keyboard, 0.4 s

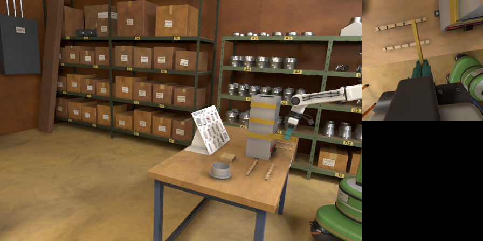R 622 407 1446, -19 98 9, 45 0 89, 6. Base. Camera 604, 1 22 97, 100 -4 0

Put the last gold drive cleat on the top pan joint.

> d54 r68 w39 x6
